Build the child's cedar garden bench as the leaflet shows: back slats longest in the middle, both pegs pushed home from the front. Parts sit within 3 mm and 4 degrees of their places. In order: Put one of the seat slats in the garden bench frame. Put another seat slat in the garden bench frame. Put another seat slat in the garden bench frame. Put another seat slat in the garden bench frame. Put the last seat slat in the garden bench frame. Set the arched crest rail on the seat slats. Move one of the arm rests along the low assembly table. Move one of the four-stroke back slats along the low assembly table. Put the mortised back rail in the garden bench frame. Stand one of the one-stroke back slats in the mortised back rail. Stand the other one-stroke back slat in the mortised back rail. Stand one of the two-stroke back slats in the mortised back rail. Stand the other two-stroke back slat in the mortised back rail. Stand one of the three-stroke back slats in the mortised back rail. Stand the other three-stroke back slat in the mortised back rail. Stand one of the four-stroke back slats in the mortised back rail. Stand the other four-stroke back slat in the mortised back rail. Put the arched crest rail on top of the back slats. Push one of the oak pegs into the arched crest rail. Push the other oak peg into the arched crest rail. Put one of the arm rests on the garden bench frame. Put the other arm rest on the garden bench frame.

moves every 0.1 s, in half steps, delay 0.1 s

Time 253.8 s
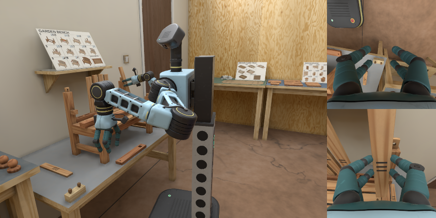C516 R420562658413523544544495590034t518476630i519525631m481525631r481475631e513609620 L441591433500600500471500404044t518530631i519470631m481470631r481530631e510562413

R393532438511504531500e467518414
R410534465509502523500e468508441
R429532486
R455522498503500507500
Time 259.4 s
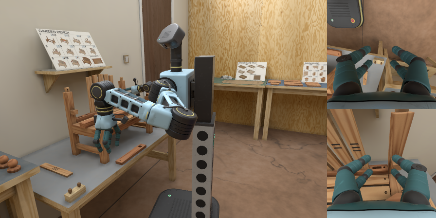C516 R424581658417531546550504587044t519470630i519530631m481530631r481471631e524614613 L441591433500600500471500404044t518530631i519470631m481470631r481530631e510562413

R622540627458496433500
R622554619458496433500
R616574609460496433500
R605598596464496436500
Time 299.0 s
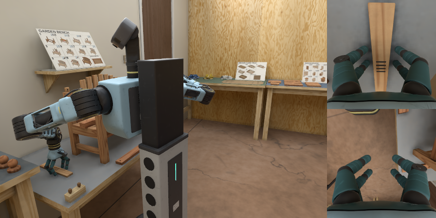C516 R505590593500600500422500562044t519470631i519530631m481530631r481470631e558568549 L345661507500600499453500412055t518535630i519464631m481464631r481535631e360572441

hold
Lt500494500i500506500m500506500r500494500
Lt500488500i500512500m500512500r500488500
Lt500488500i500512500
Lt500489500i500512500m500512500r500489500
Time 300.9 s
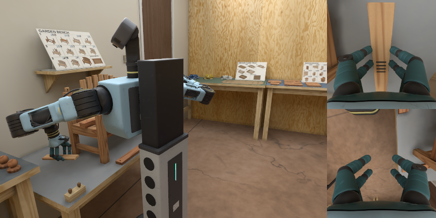C516 R505590593500600500422500562044t519470631i519530631m481530631r481470631e558568549 L352643515522597511472517405034t518524630i519474631m481474631r481524630e358568438

L546440533532452442500
L532424505537452445500
L516406477545454449500
L502388449550454454500
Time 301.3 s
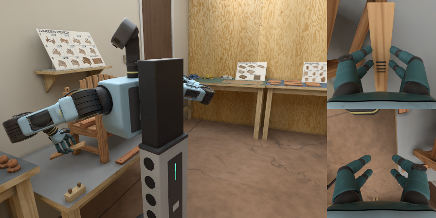C516 R505590594500600500422500562044t519470631i519530631m481530631r481470631e558568549 L360633521543584534504536407034t518524630i519474631m481474631r481524630e359570433

L490374428555454459500
L482366410556454464500
L476362400555456468500
L473364395554458471500
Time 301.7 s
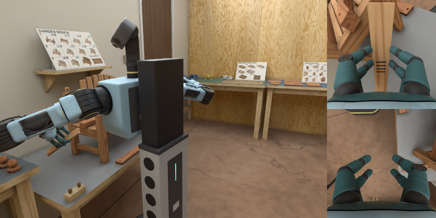C516 R505590593500600500422500562044t519470631i519530631m481530631r481470631e558568549 L358614511546560566535556425034t518524630i519474631m481474631r481524630e362568409

R500500498 L471368397551462475500
L470374401548464478500
L467380402547466482500
L467382404545468484500
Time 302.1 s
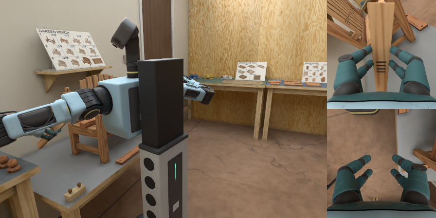C516 R505590593500600500422500562044t519470631i519530631m481530631r481470631e558567549 L355596498538537585554566447034t518524630i519474631m481474631r481524630e372557388

L465384402544470486500e569412442
L464380399546468486500e576422448
L461378394548468487500
L463386401545470490500
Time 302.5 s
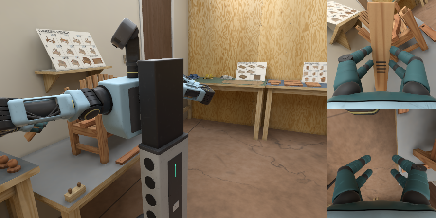C516 R505590593500600500422500562044t519470631i519530631m481530631r481470631e558567549 L349575482523511597567570476034t518524630i519474631m481474631r481524630e383542377

L467400412539474491500
L474416426532478493500
L476426435528480492500
L479432440528482494500
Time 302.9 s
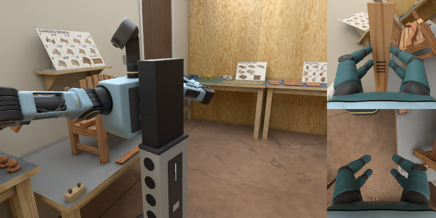C516 R505590593500600500422500562044t519470631i519530631m481530631r481470631e558567549 L343559468509491599572569499034t518524630i519474631m481474631r481524630e393534372

L480438444526484496500
L485456460
L491474477511494498500
hold
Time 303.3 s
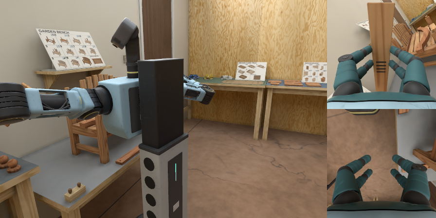C516 R505590593500600500422500562044t519470631i519530631m481530631r481470631e558567549 L340550460501480598573567513034t518524630i519474631m481474631r481524630e399532370

hold
hold
hold
B500498500
B500494500
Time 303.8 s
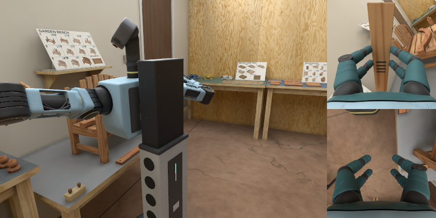C516 R505590593500600500422500562044t519470631i519530631m481530631r481470631e558567549 L340549460501478598574566514034t518524630i519474631m481474631r481524630e400532370

B501487501
B502479501
B503471502
B503464502
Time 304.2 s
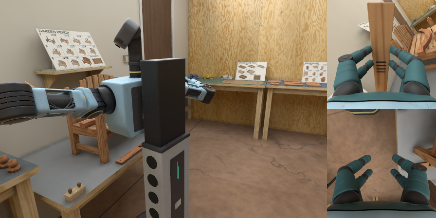C516 R508590598500600500422500562044t519470631i519530631m481530631r481470631e561567553 L343550464500478598574566515034t518524630i519474631m481474631r481524630e403532374

B503458503
B503452503
B504446503
B505441503
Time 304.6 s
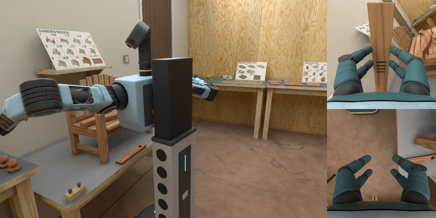C516 R517590613500600500421500561044t519470631i519530631m481530631r481470631e569567568 L353550478500478598574566515034t518524630i519474631m481474631r481524630e413532387

B505437503
B505433504
L502498500 B506429504
B506427504
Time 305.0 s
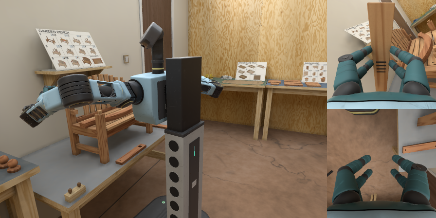C516 R528590633500600500421500561044t519470631i519530631m481530631r481470631e583567590 L366550497499478598574566516034t518524630i519474631m481474631r481524630e427532408

B506425504
B506424504
B506423504
B506424504
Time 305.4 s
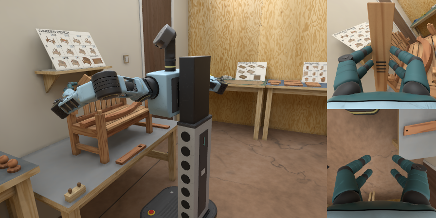C516 R545590662500600500420500560044t519470631i519530631m481530631r481470631e598567617 L385549524497478598573566517034t518524630i519474631m481474631r481524630e445532433

B506425505
B506427505
B506429504
B506433503
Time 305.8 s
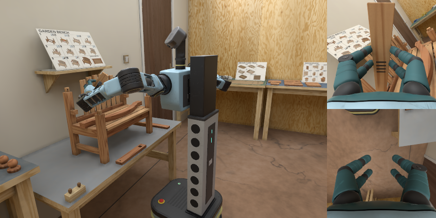C516 R558590686500600500419500559044t519470631i519530631m481530631r481470631e613567644 L399549546496478598573566517034t518524630i519474631m481474631r481524630e463531458

B505437503
B505441503
B504446503
B504452503
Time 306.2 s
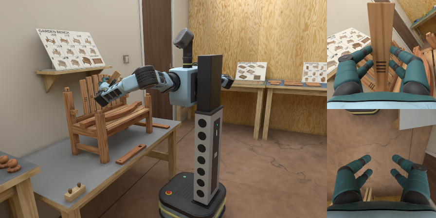C516 R570590709500600500419500558044t519470631i519530631m481530631r481470631e626567668 L413549567495478598573566518034t518524630i519474631m481474631r481524630e477531480

B503459503
B503465502
B502472501
B502479501
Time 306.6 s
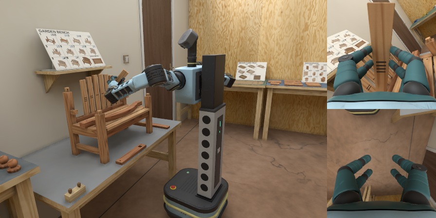C516 R579590726500600500418500557044t519470631i519530631m481530631r481470631e634567683 L423549583495478597573566519034t518524630i519474631m481474631r481524630e487531495

B501487501
B500494501
hold
hold
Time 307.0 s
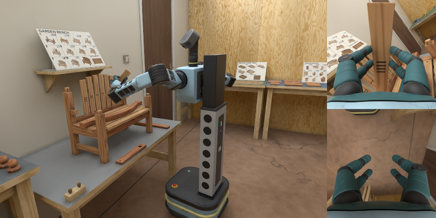C516 R581590730500600500418500557044t519470631i519530631m481530631r481470631e637567689 L425549587494478597573566519034t518524630i519474631m481474631r481524630e490532500

hold
hold
hold
L485508494497492497500
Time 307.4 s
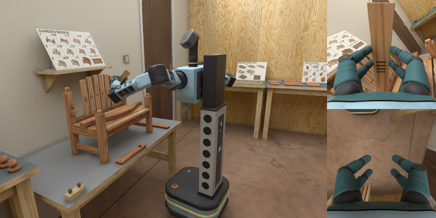C516 R581590730500600500418500557044t519470631i519530631m481530631r481470631e637567689 L425549586494478597573566519034t518524630i519474631m481474631r481524630e491531500

L464518486493484494500
L443528479490476489500
L428536473489468487500
L409544469488460481500
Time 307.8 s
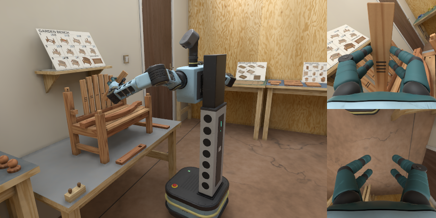C516 R581590729500600500418500557044t519470631i519530631m481530631r481470631e637567689 L419552584486482597573564523034t518524630i519474631m481474631r481524630e490531500

L390552462487450476500
L374556458488442471500
L367554455489436467500
L366548457496434462500
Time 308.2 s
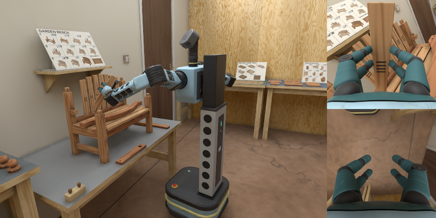C516 R581590729500600500418500557044t519470631i519530631m481530631r481470631e637567689 L402560579461491592573557537034t518524630i519474631m481474631r481524630e488532501

L372536460503434462500
L388520468513440460500
L407502474523446462500
L430488484528454468500
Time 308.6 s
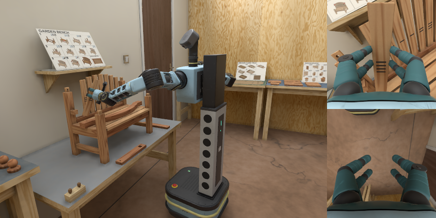C516 R581590729500600500418500557044t519470631i519530631m481530631r481470631e637567689 L382566573433500574567542561034t518524630i519474631m481474631r481524630e483536502

L449480490531464472500t500482494
L464480498528472478500
L469480501527478482500
L468484505524480485500
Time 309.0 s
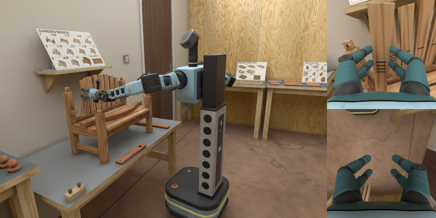C516 R581590729500600500418500557044t519470631i519530631m481530631r481470631e637567689 L373563571420501560558521578034t518524630i519474631m481474631r481524630e481541502

L463488508524480487500
L454494512522482487500
L449502517519484488500
L446508520514488491500
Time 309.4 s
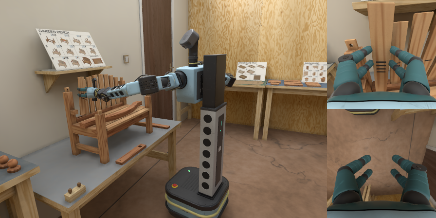C516 R581590729500600500418500557044t519470631i519530631m481530631r481470631e637567689 L367561572414500551551507586034t518524630i519474631m481474631r481524630e478544504

L450514521510490494500
L463512516
hold
hold
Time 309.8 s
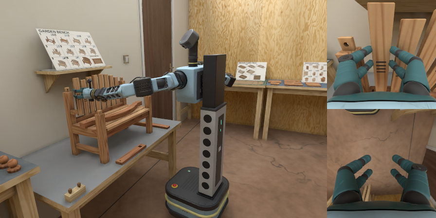C516 R581590730500600500418500557044t519470631i519530631m481530631r481470631e637567689 L359564575412501547547501588034t518524630i519474631m481474631r481524630e471547508

hold
hold
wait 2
L502502500
L504504501500498500500
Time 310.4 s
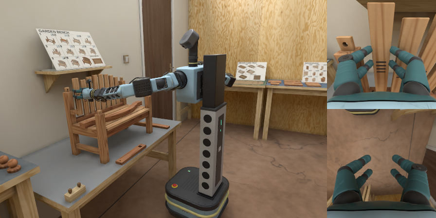C516 R581590730500600500418500557044t519470631i519530631m481530631r481470631e637567689 L359564575412501547547501588034t518524630i519474631m481474631r481524630e470547509

L504506501
L504508501
L502510500
L502512500
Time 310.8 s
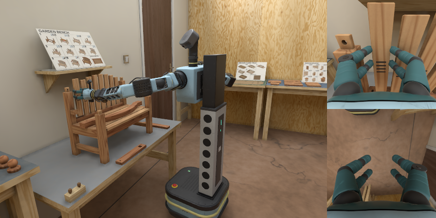C516 R581590730500600500418500557044t519470631i519530631m481530631r481470631e637567689 L359565576411501546546501589034t518524630i519474631m481474631r481524630e470547509

L502512499
L502512499
L502512499
L502514500
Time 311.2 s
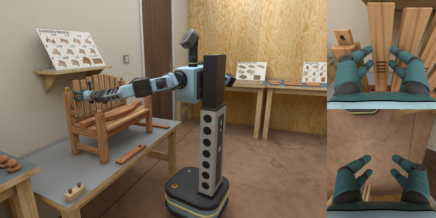C516 R581590730500600500418500557044t519470631i519530631m481530631r481470631e637567689 L359567576411501546546501589034t518524630i519474631m481474631r481524630e469548509

L502514500
L502516500
L502514499
L502514499
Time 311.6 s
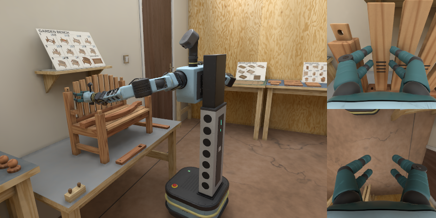C516 R581590730500600500418500557044t519470631i519530631m481530631r481470631e637567689 L359569576411501546546501589034t518524630i519474631m481474631r481524630e469548509

L502512499
L502514499
L502514499
L502514499
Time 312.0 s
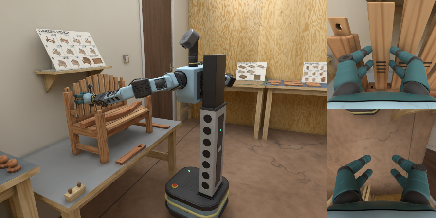C516 R581590730500600500418500557044t519470631i519530631m481530631r481470631e637567689 L359572576411500546546501589034t518524630i519474631m481474631r481524630e468548510

hold
hold
hold
L500502500
hold
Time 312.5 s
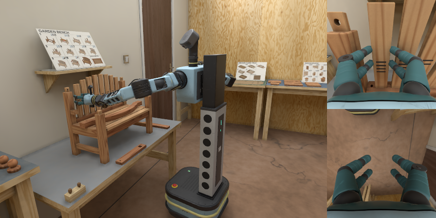C516 R581590730500600500418500557044t519470631i519530631m481530631r481470631e637567689 L359573576411500546546501589034t518524630i519474631m481474631r481524630e468549510

hold
Lt500486496i500524491m500524491r500477491
Lt500495499i500509498m500508498r500492498
Lt500501500i500499500m500499500r500501500
Lt500503500i500497500m500497500r500503500
Lt500503500i500497500m500497500r500503500
hold
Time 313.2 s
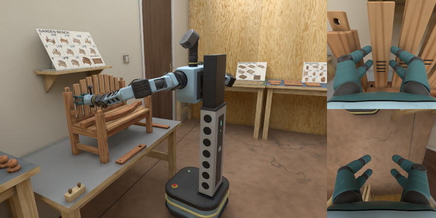C516 R581590730500600500418500557044t519470631i519530631m481530631r481470631e637567689 L359573576411501546546501589039t518527630i519471631m481472631r481527631e468549510

L505498497m500499500
L523498489
L544496477
L568496471496504499500r500501500
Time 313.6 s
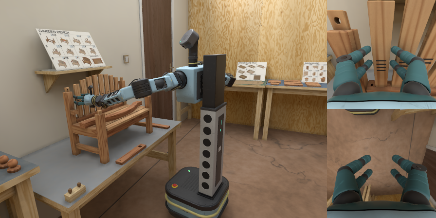C516 R581590730500600500418500557044t519470631i519530631m481530631r481470631e637567689 L359574575411501546546501589042t518528630i519470631m481470631r481528631e468549510

L584494472491510496500t500501500e565466460
L583492497478522491500t500502500r500502500e563464465
L573488523464534486500e551480473
L552490543459540482500e530500484
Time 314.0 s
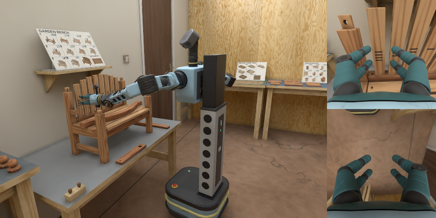C516 R581590729500600500418500557044t519470631i519530631m481530631r481470631e637567689 L372573572414506551551505586043t518529630i519470631m481470631r481529631e477543504

L531490550457540482500e508524494
L519496552456540479500e487534503
L514498555450544478500e468532515
L518506547444548477500
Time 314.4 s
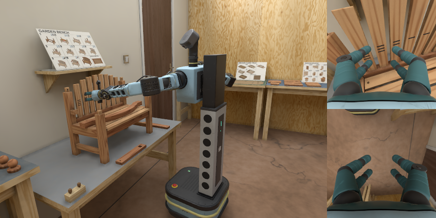C516 R581590729500600500418500557044t519470631i519530631m481530631r481470631e637567689 L377573579428527564569517571044t518530630i519470631m481470631r481530631e480545502

L521516532439550478500
L526530510438550477500
L532542493437548479500
L546546494437548481500
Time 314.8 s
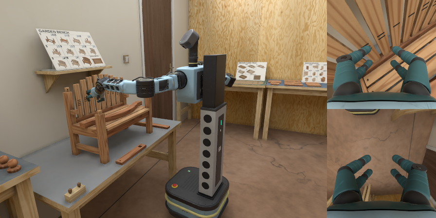C516 R581590730500600500418500557044t519470631i519530631m481530631r481470631e637568689 L380576584450555567586526543044t518530630i519470631m481470631r481530631e473547506

L562546506436548483500
L583540532435550487500
L600532554437552487500
L615524572439554490500
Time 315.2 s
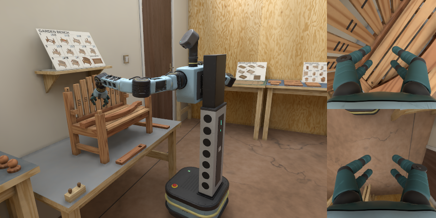C516 R581590729500600500418500557044t519470631i519530631m481530631r481470631e637568689 L390584586471579554596528510044t518530630i519470631m481470631r481530631e468547510

L623514580439554490500
L625500570437552489500
L621486555435550487500e440488572
L605476526438542486500
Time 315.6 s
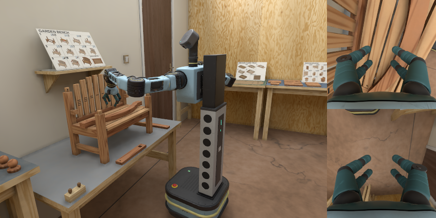C516 R581590730500600500418500557044t519470631i519530631m481530631r481470631e637568689 L409586597488594531595520475044t518530630i519470631m481470631r481530631e460548517

L585478503444534485500
L560500491458522488500
L538526488471514491500
L520532492483508494500
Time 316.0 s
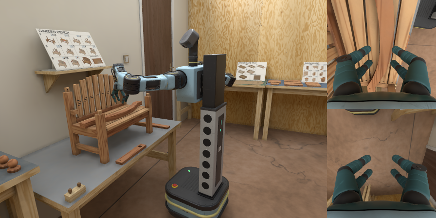C516 R581590730500600500418500557044t519470631i519530631m481530631r481470631e638567689 L422584598498600505589504455044t518530630i519470631m481470631r481530631e453546526

hold
hold
L504502499
hold
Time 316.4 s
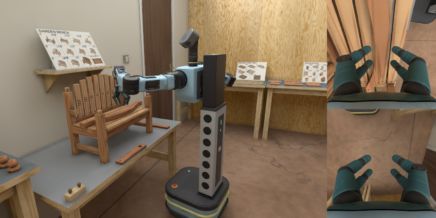C516 R581590730500600500418500557044t519470631i519530631m481530631r481470631e638567689 L423588597500600500588500453044t518530630i519470631m481470631r481530631e452546528

hold
L504522499t500507500i500494500m500493500r500507500
L504544499t500508500i500492500m500492500
L507560497i500493500r500507500
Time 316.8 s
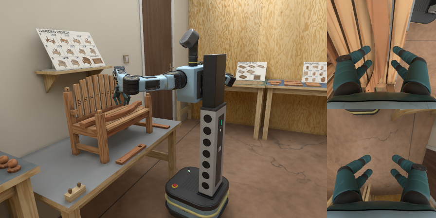C516 R581590730500600500418500557044t519470631i519530631m481530631r481470631e638567689 L424589597500600500588500452049t518533630i519468631m481468631r481533631e452546528

L505562497
L504556499502498500500
L502546499
L502532499
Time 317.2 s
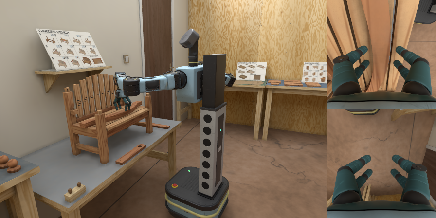C516 R581590730500600500418500557044t519470631i519530631m481530631r481470631e638567689 L424598597500600500588500453059t518537630i519463631m481463631r481537631e453549527

hold
hold
hold
hold
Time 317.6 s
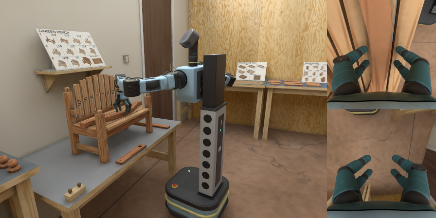C516 R581590730500600500418500557044t519470631i519530631m481530631r481470631e638567689 L424602597500600500588500453059t518538630i519463631m481463631r481538631e453550526

Lt500494500i500506500m500506500r500494500
Lt500488500i500512500m500512500r500488500
Lt500488500i500512500m500512500r500488500
Lt500489500i500512500m500512500r500488500
Lt500496499i500509498m500509498r500492498
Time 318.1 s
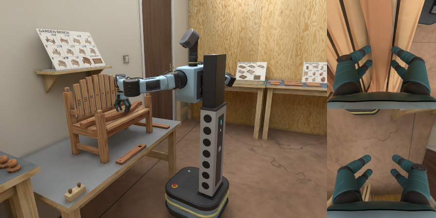C516 R581590730500600500418500557044t519470631i519530631m481530631r481470631e638567689 L424602597500600500588500453041t518528631i519471631m481471631r481528631e453550526

Lt500483495i500528490m500528490r500474491
Lt500471487i500545476m500545476r500458478
Lt500468485i500547472m500547472r500454473
L502494499
L502474499t500470486
L499450498r500456474
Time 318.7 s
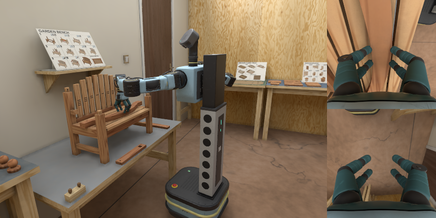C516 R581590730500600500418500557044t519470631i519530631m481530631r481470631e638567689 L424602597500600500588500453037t518526630i519473631m481473631r481526630e453550526

L489424487497504505500
L474406471495506511500
L453400446491512522500
L432400421486516532500
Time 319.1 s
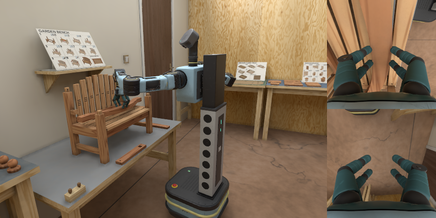C516 R581590730500600500418500557044t519470631i519530631m481530631r481470631e638567689 L423593595498600499588501452037t518526630i519473631m481473631r481526630e453548526

L416406402482518541500
L406412392481518545500
L404420391481520547500
L404424391481520547500
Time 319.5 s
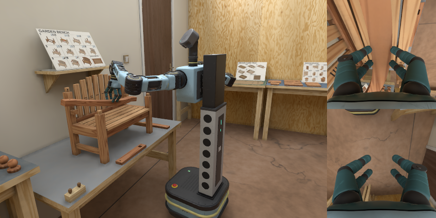C516 R581590730500600500418500557044t519470631i519530631m481530631r481470631e638567689 L409577581477597492581515443037t518526630i519473631m481473631r481526630e457545521

L410426401479520546500
L418426413477520546500
L433424435475522546500
L446420459474524543500
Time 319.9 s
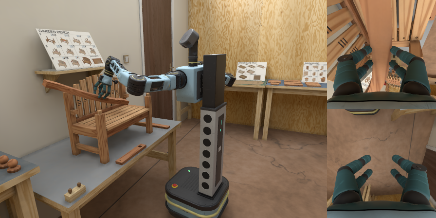C516 R581590730500600500418500557044t519470631i519530631m481530631r481470631e638567689 L394566566454588487569526432037t518526630i519473631m481473631r481526630e461545516

L463416483472526543500
L475414502470528540500
L485412521469528538500
L494412536467528535500
